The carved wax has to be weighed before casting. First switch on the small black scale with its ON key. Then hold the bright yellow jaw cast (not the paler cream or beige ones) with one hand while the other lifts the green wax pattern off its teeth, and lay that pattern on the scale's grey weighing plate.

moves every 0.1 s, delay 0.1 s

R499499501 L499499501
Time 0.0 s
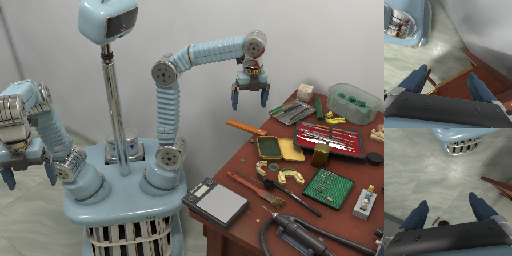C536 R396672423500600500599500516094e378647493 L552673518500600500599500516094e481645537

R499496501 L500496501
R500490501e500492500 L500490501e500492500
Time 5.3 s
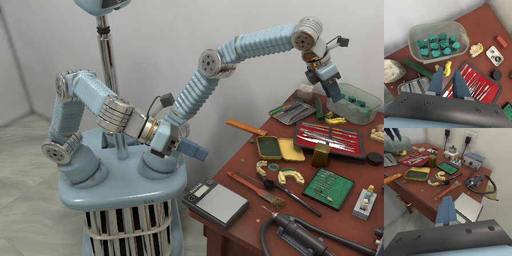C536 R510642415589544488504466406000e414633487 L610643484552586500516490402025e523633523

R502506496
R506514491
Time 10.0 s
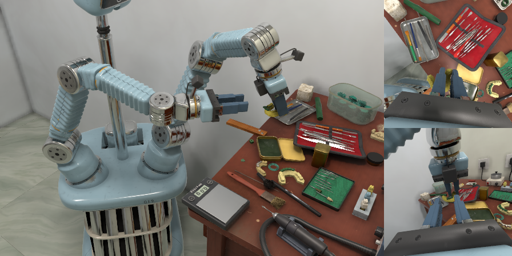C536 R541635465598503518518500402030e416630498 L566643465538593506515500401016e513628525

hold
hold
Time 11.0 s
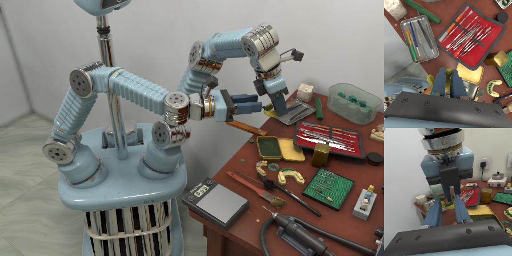C536 R551637466599502514514500401030e423634499 L566643465537593506516500401016e513628524

R512503503
R508501501
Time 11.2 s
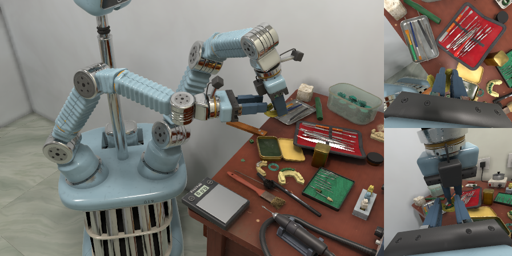C536 R553637467599501513513500401030e425635500 L566643465537593506516500401016e513628524

R506501501
R503500501
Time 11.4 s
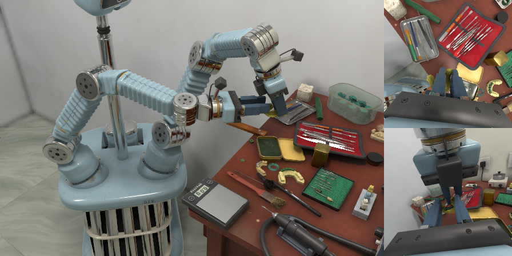C536 R555638467599501513513500401030e427636499 L566643465537593506516500401016e513628524

hold
hold
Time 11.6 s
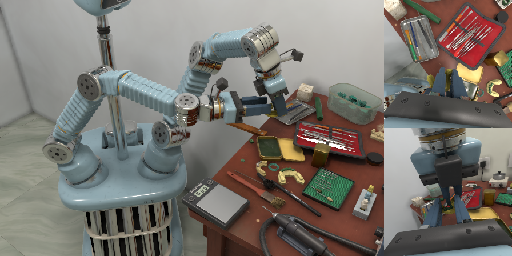C536 R556639467599501512512500401030e428637499 L566643465537593506516500401016e513628524

hold
R499498501500500500497
hold
R499498501500500500497
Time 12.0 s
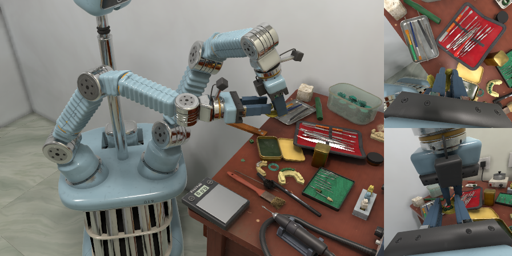C536 R557639467599501512512500401029e428637499 L566643465537593506516500401016e513628524

R499499501500500500497
hold
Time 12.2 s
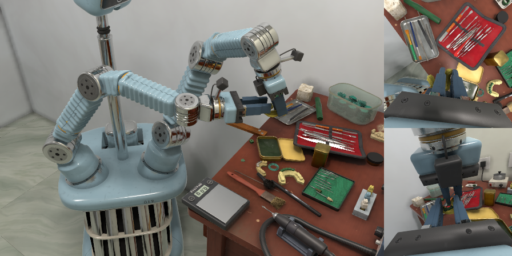C536 R557638467599501512512500401026e428637499 L566643465537593506516500401016e513628524

R499499501500500500497
R499498501
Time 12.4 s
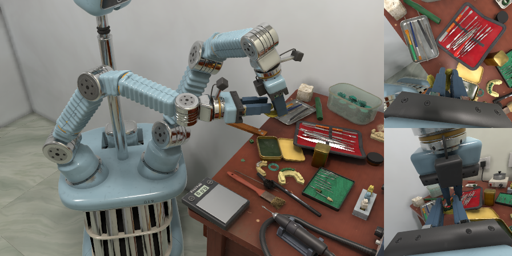C536 R557639467599501512512500401024e428637499 L566643465537593506515500401016e513628524

R499498501500500500497
hold
hold
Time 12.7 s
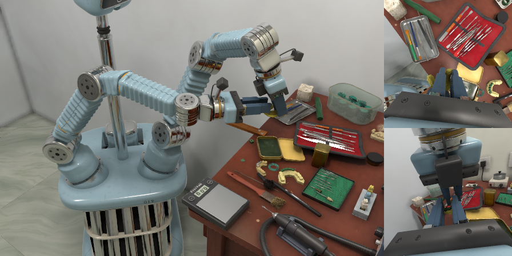C536 R557638467599501512512501401021e428637499 L566643465537593506516500401016e513628524

R498498501500500500497
R498497501
R497494500
R496490500
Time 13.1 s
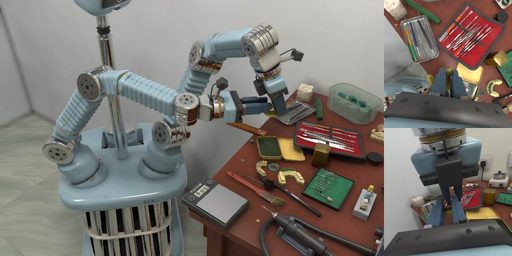C536 R556638467599502512512501401020e428637499 L566643465537593506516500401016e513628524

R489488499
R479488499
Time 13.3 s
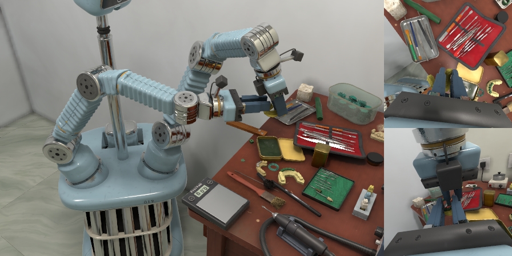C536 R556636467599502512512501401020e427637499 L566643465537593506516500401016e513628524

R469491495e476485504
R462494489500501501500e472484503
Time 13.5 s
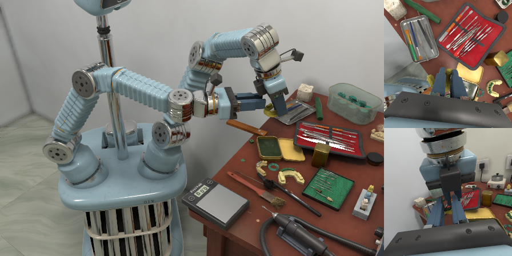C536 R551634466599501512512501401020e424635499 L566643465537593506516500401016e513628524

R460498477500503502500e472487499 L502499502
R461501464500505503500e476491494 L508499504
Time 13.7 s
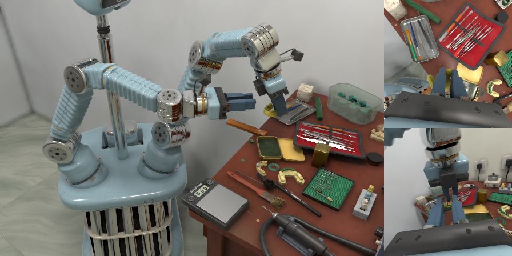C536 R543634464599502511511501401020e418631500 L566643465537593506516500401016e513628525

R464504454499507503500 L518500507499500499500
R466505450499508504500 L528501510499500498500
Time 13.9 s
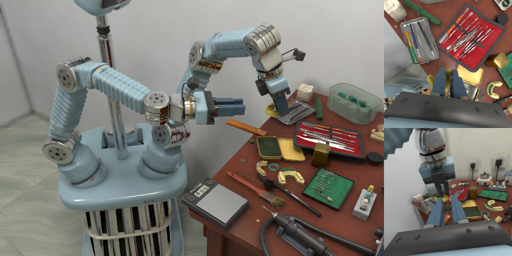C536 R536634456600504507507501400020e413629499 L568644466537593505516500401016e513628524

R466505449500508504500 L536502514499500497500
R466505450500507504500 L541502516499500497500
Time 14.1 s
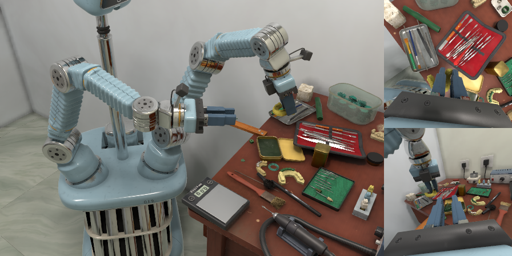C536 R529636445600507502502500400020e410628497 L574644468538592505516499401016e514628524

R465504449500507504500 L545503517499500497500
R466505451500507504500e495502489 L546502517499500496500
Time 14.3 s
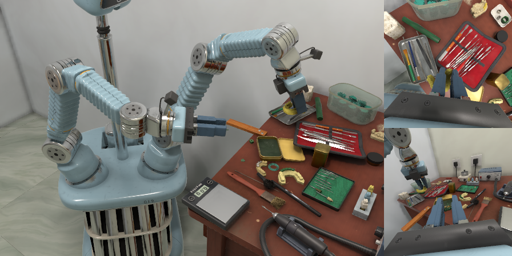C536 R522637435600509497497501400020e407628494 L583645471539592504516498401016e516629524

R466505450500508504500 L547502517499500496500
R466505451500508504500 L546502517499500496500
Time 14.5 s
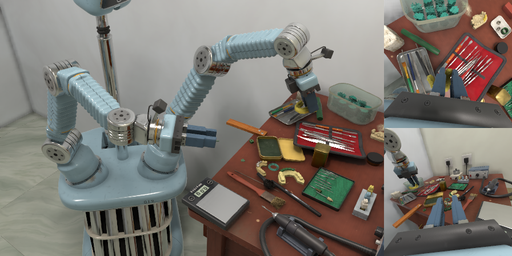C536 R515638425599512492491501400020e405628491 L593646474542591504515497401016e518630523

R473506451500507504500 L544504516499500497500e524514493
R486509454500506503500 L542506516
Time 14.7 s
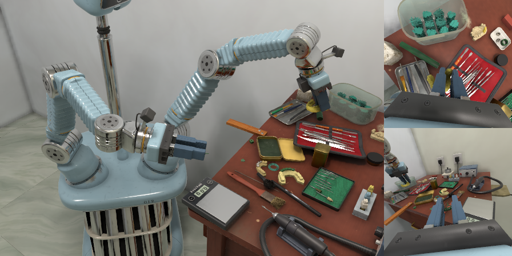C536 R508640414598515486486500401020e404628489 L602647478543590503515496401016e522633521

R503513460500504502500 L535512513500500500500
R517514469 L523517507501500502500
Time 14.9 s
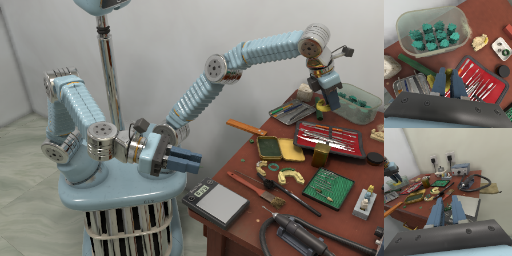C536 R507642405597517483482500402020e406630485 L611649481544590503515495401016e528636519

R522513478500501500500 L514518504502500503500
R520509486 L508516502502500503500
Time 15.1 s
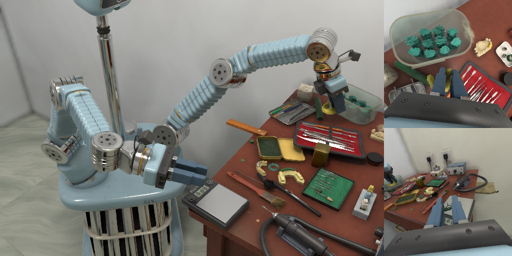C536 R511646399597518482482500402020e411634479 L615653482542591504515497401016e531639518

R512505492 L503510502501500502500
R505501497
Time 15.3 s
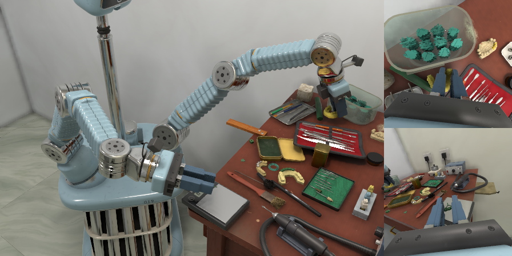C536 R514647397597518482481500402020e415638476 L617656482540591505515498401016e533640517

hold
R499498501
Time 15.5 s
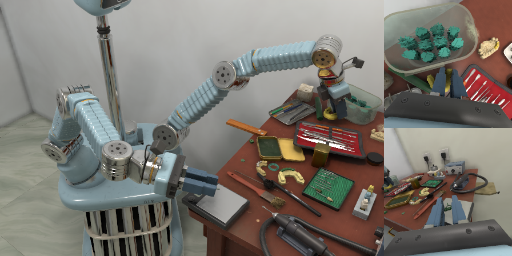C536 R516648396597518482481500402020e416639475 L617657482540592505515499401016e534641517

hold
R499499500 L499499500
R502503498 L500501501500500501500
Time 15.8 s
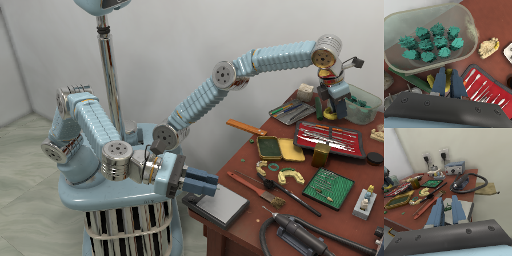C536 R516648396597518481481500402020e416639475 L617657482540592505515499401016e534641517

R505507496e509507497 L502504501
R506510496 L503506501500500501500
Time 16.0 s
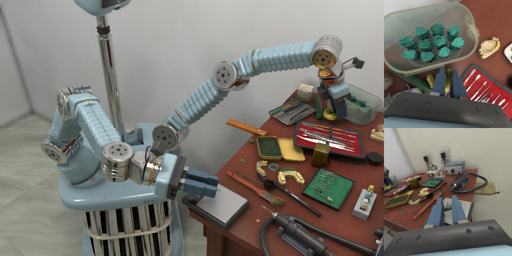C536 R516649395597518481481500402020e417639474 L617658482539592505515499401016e534641517

R505510497 L503506501500500501500
R502510497 L502506502501500501500
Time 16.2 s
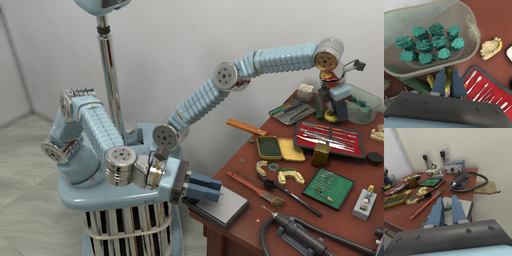C536 R518652394597518482481500402020e419641474 L618660482538592505515499401016e535641517

R501507499 L502505501501500501500
R499502501 L500502501
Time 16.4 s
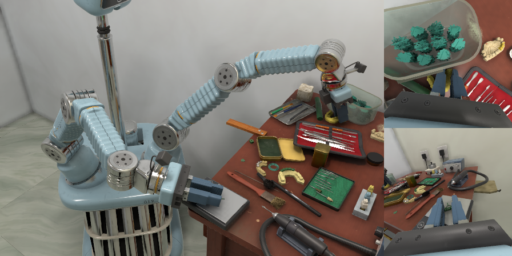C536 R518654393597518481481500402020e420642473 L619661482537593506515500401016e535642517

hold
L499498501
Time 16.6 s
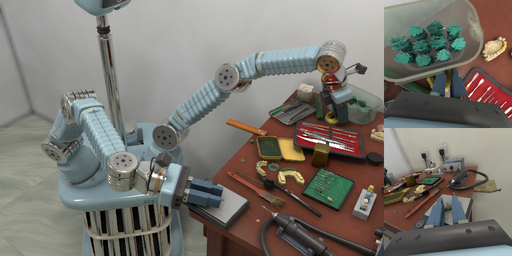C536 R518655393597518481481500402020e419642473 L619662482537593506515500401016e536642516

hold
hold
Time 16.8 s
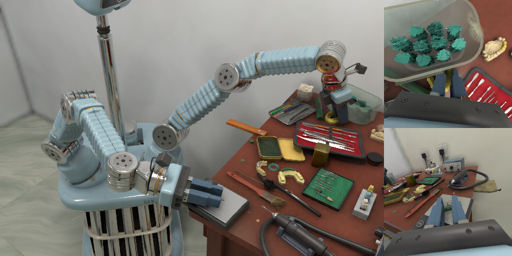C536 R518655393597518481481500402020e419642473 L619662482537593506515500401016e536642516

R499498501499500500512 L499498501500500500510
L499498501500500500508
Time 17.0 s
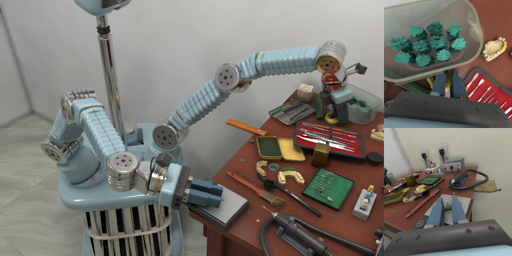C536 R518655393597518481481500402020e419642473 L619662482537593506515500401016e536642516

hold
hold
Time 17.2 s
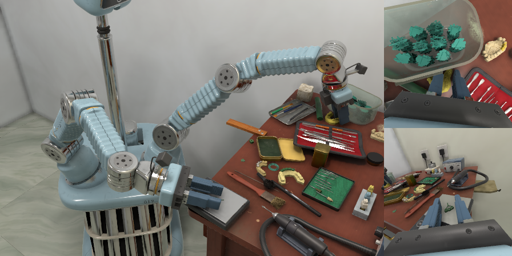C536 R518655393597518481481499402032e419642473 L619662482537593506515500401024e536642516

R498495502 L497495501
R495489504 L494489501
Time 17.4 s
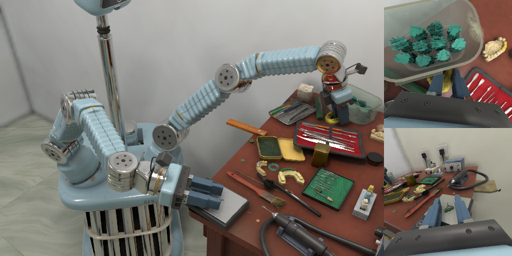C536 R518655393597518481481499402032e419642473 L619662482537593506515500401024e536642516

R490483507500500499505 L491480500499500498500
R485479511 L488472499498500495500
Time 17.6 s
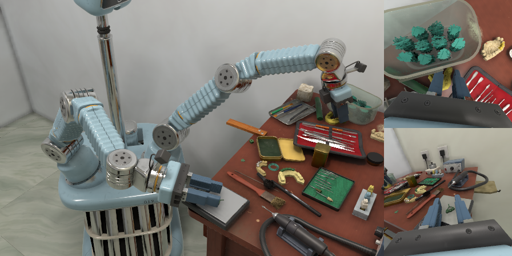C536 R518653394597518481481499402032e419641473 L618661482537593506515500401024e536642516

R479479517500500500519 L482467501497500493511
R471480523 L473468506497500493500
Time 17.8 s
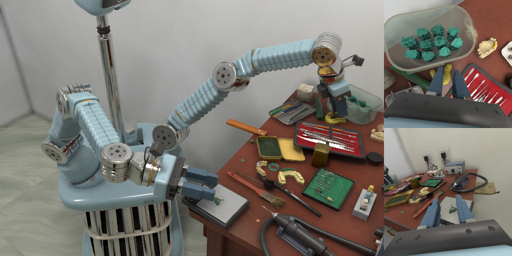C536 R515649396597517481481500402037e416638475 L617656482540592505515499401024e534641516

R467482526500500500513 L466473511498500495519
R467483526e472481525 L462480514499500498500
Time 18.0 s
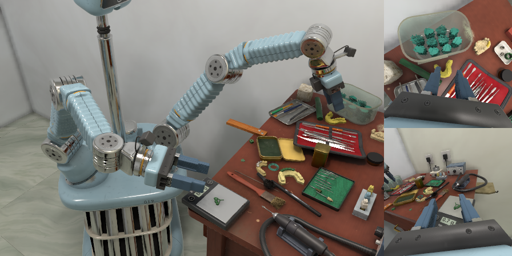C536 R508645401597517481481500402058e411634480 L610648483545589503515495401042e528636520

R474486521500500501506 L466487513499500500511
R481489516 L474491512
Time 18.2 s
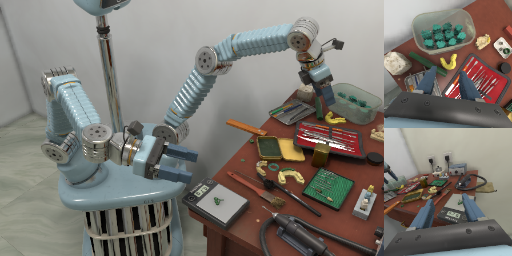C536 R502642406597517481481500402070e405630485 L602645486546589502515495401059e520631525

R488493510 L484494507
L493496503
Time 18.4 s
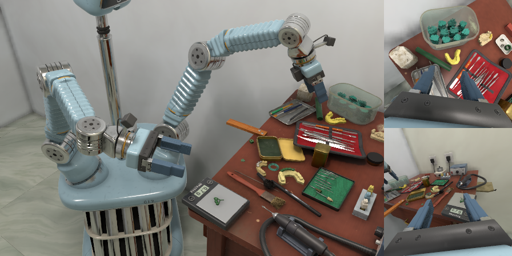C536 R499640409597517481481499402070e401628488 L599644488546589502515494401060e514628529

L498498501
hold
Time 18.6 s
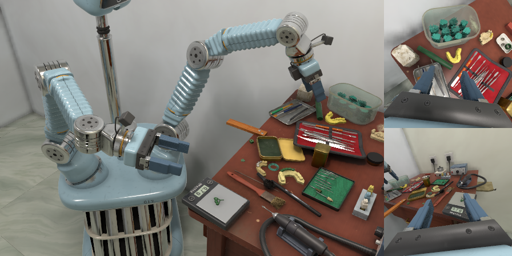C536 R498640410597517481481499402070e399627489 L597643488546589502515494401060e513628529

hold
hold
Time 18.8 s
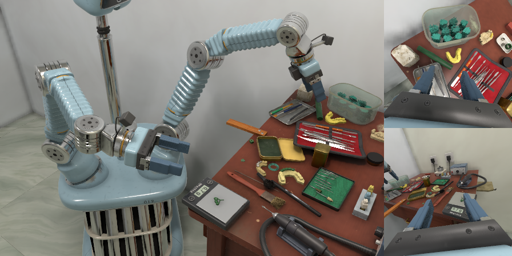C536 R498640410597518481481500402070e399627489 L597643488546589502515494401060e513628529

hold
hold
